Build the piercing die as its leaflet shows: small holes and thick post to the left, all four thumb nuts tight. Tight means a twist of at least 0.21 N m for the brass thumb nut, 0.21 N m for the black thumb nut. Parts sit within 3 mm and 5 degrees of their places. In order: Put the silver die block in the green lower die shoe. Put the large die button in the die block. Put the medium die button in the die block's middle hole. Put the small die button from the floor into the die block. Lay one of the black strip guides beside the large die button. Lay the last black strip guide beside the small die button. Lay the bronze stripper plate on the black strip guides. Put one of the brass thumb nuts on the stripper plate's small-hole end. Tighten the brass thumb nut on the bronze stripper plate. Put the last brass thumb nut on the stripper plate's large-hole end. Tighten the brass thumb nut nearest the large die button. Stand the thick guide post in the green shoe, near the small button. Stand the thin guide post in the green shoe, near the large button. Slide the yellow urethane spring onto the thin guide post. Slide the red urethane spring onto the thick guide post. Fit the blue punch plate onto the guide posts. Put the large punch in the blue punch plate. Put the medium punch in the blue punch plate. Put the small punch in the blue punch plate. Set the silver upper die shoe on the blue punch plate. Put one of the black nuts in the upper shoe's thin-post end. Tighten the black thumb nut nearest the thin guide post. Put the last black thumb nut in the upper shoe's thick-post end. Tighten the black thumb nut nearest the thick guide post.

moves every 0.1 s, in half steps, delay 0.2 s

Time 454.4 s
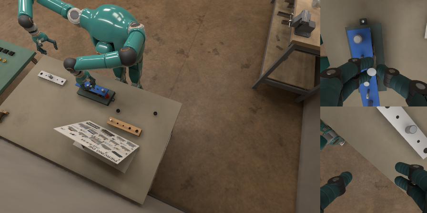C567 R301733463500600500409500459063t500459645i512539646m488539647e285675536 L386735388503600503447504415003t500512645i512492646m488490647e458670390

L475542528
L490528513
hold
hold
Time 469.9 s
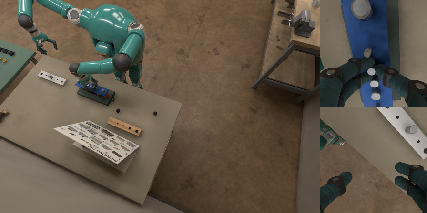C567 R301733463500600500409500459063t500459645i512539646m488539647e285675536 L381757397503600506447506416001t500510645i512493646m488493646e451679388

Lt500499499i500499499m500499499
Lt500505500i500493500m500493500
Lt500507501i500491501m500491500
Lt500508501i500491501m500491500
Lt500507502m500494501
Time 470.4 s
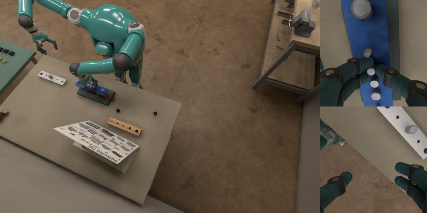C567 R301733463500600500409500459063t500459645i512539646m488539647e285675536 L381757397503600506447506416003t500511644i512491646m488491646e451679388

Li500498500m500498500
Lt500504501
L499498498t500504501i500501500m500501500
L499492498
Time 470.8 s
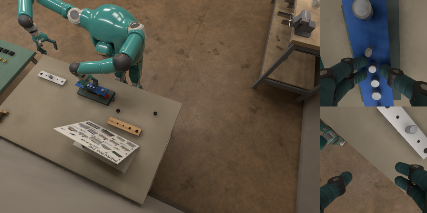C567 R301733463500600500409500459063t500459645i512539646m488539647e285675536 L381757397503600506447506416017t500517645i512483647m488483647e451679388

L500482500t500501500
L500470500t500498499
L500474500
L500486500t500498500
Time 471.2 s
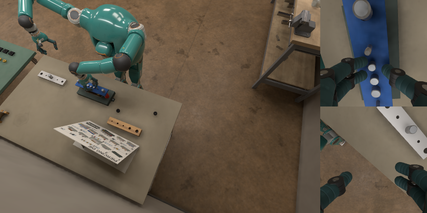C567 R301733463500600500409500459063t500459645i512539646m488539647e285675536 L381755397503600506447506416020t500521646i512483647m488483647e452678388

hold
hold
hold
R493508492500492500500t500499500i500502500m500502500 L506482500
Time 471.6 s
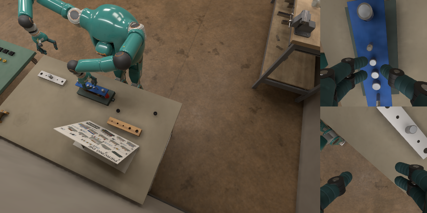C567 R301733463500600500409500459063t500459645i512539646m488539647e285675536 L381751397503600506447506416018t500518645i512484647m488484647e452677388

R484518481500484500500 L517460499
R477528470500478500500 L543446500
R471536462500470500500t500499500 L568444498498500501500
R468538459500466500500 L585452496
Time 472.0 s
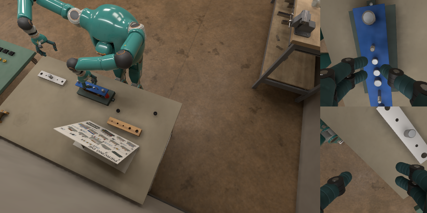C567 R298736460500600500412500452065t500459645i512541646m488541647e284676534 L384745397503600506447506416017t500518646i512484647m488484647e454674389

R466540460500466500500 L592462497
R466542460500468500500 L594470496499500498500
R468544459499468503500 L594474496e597486525
R468544459499466503500 L595478496500500500500e595490532
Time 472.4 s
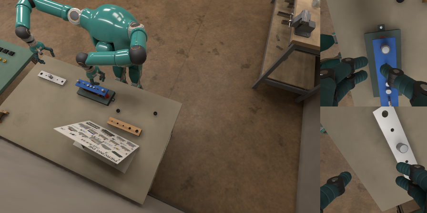C567 R291745451501600501427501431066t500458645i512541646m488541647e279682526 L403735396502600504447505416017t500518646i512484647m488484647e473669391

R468548459500466500500 L598482497498500501500
R468552459500468500500 L600486496
R469554461498468501500 L597488495
R475552471498474501500 L597492495499500498500
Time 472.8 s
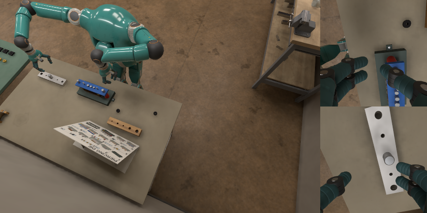C567 R284755442500600501447501415066t500458645i512541646m488541647e276690517 L424731395501600503447503415017t500518646i512484647m488484647e495668398

R484546481499484503500 L598494497497500499500
R492528490501492502500 L598496497
R498508496500498500500 L600500496
L600506496498500501500
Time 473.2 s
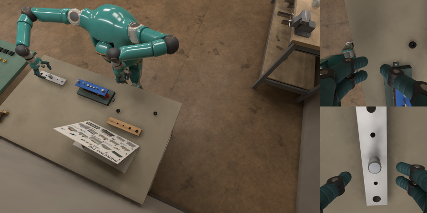C567 R280766436500600500462500408066t500458645i512541646m488541647e274697511 L446729394501600501447502415017t500518646i512484647m488484647e516671410

L594510496
L575516498
L550522497499500498500
L525516498
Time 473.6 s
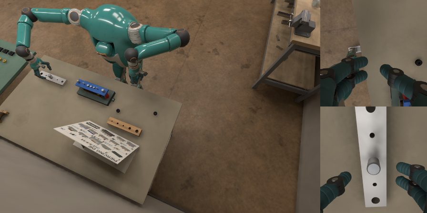C567 R280766436500600500462500407066t500458645i512541646m488541647e274698510 L467730394500600501447500415017t500518646i512484647m488484647e531677427

hold
L500500500
hold
R500504500
R500518500
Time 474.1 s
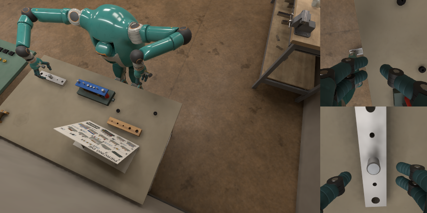C567 R279766436500600500462500408066t500458645i512541646m488541647e274698510 L472733394500600500447501415017t500518646i512484647m488484647e535679433

R500536500
R500544500
R500544500
R500544500
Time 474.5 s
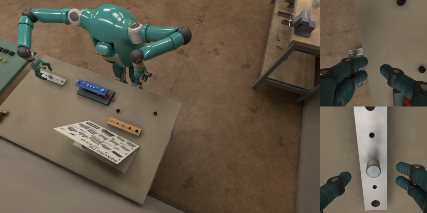C567 R279770436500600500462500408066t500458645i512541646m488541647e274699510 L472733394501600500447501415017t500518646i512484647m488484647e535679433

R500544500
R500534500
R500524500e500502496
hold
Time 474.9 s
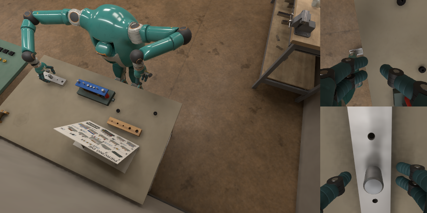C567 R279780436500600500462500408066t500458645i512541646m488541647e274704509 L472733394501600500447501415017t500518646i512484647m488484647e535679432

R500502500
hold
hold
Rt500504500i500496500m500496500
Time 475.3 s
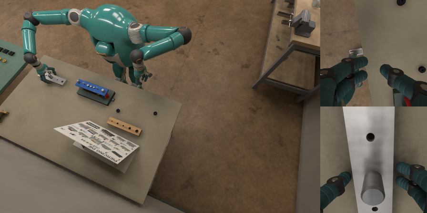C567 R279783436500600500462500408066t500458645i512541646m488541647e274704508 L472733394501600500447501415017t500518646i512484647m488484647e535678432

Rt500505500i500495500m500495500
Rt500505500i500495500
Rt500505500i500495500m500495500
Rt500505500i500495500m500495500
Rt500505500i500495500m500495500
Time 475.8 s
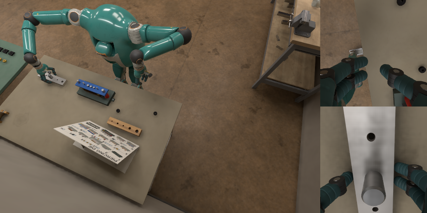C567 R279783436500600500462500408058t500462645i512537646m488537647e274704508 L472733394501600500447501415017t500518646i512484647m488484647e535678432

Rt500501500i500499500m500499500
Rt500511498i500492499m500492499
Rt500522494i500483496m500483496
Rt500530490i500477494m500476494
hold
Rt500530490i500476494m500476494
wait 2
R500496500
R500492500
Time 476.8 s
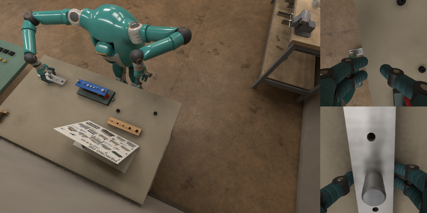C567 R279783436500600500462500408050t500467645i512533646m488533647e274704508 L472733394501600500447501415017t500518646i512484647m488484647e535678432

R500484500
R502474499500498500500
R509458496500492500500
R519440492500484500500
R536432487500470500500
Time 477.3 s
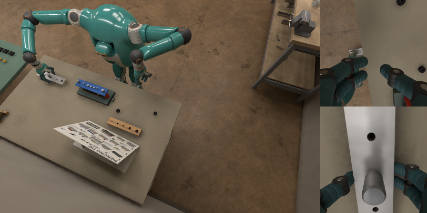C567 R280780436500600501463500407050t500467645i512533646m488533647e274703509 L472733393501600500447501415017t500518646i512484647m488484647e535678433

R549434482500456500500
R556444479500448500500
R556452479500446500500
R556458479500448500500
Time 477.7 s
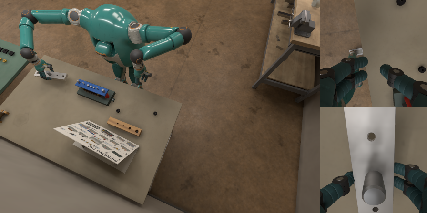C567 R288767433499600500489500401050t500467645i512533646m488533647e274700507 L472733394501600500447501415017t500518646i512484647m488484647e535678433

R556462479500448500500
R556464479500448500500
R556466479500448500500
R556468479500448500500
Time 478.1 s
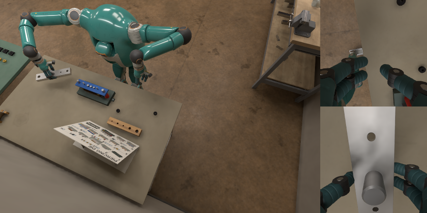C567 R300759429499600500529500404050t500467645i512533646m488533647e275700500 L472733393501600500447501415017t500518646i512484647m488484647e535678432

R556470479500448500500
R554470480500450500500e512496454
R556472479500450500500e513496452
R554474480500448500500e514498451
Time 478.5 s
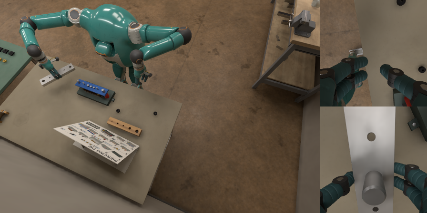C567 R312753424499600499564500423050t500467645i512533646m488533647e276701491 L472733393501600500447501415017t500518646i512484647m488484647e535678432

R556476479502448499500e516500450
R556472479500450500500e519498451
R556476479500448500500e520498453
R554478480500448500500e523498452
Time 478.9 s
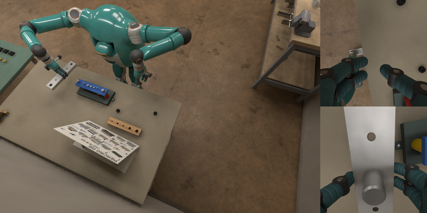C567 R325748419499600500589501454050t500467645i512533646m488533647e280700480 L472733393501600500447501415017t500518646i512484647m488484647e535679432

R554478480500448500500e525498451
R556478479499448498500e528498452
R556480479499450498500e529494454
R556480479500450500500e530476457
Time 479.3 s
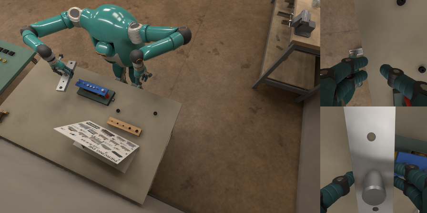C567 R337744415499600499600501492050t500467645i512533646m488533647e285700469 L472733393501600500447501415017t500518646i512484647m488484647e535678432

R556484479500448500500e533474459
R556484479500448500500e535484458
R554486480500448500500e536494457
R554488480497448499500e537498459
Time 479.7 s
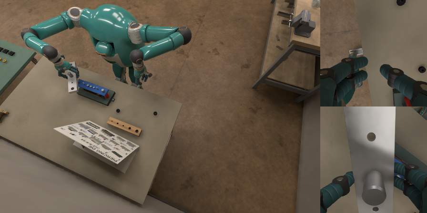C567 R349741410500600499595500531050t500467645i512533646m488533647e292697459 L472733393501600500447501415017t500518646i512484647m488484647e535678432

R554488480497448499500e538498461
R554490480500450500500e542498461
R556494479500450500500e545500462
R556500479498448501500e544502465
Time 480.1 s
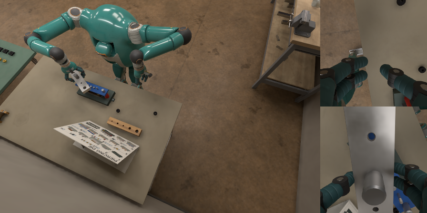C567 R361740405500600499575500566050t500467645i512533646m488533647e300697450 L472733393501600500447501415017t500518646i512484647m488484647e535679432

R553512481500450500500e541506468
R541522485500460500500e531512476
R529526490497474499500e520516485
R514518497499488498500e508512494
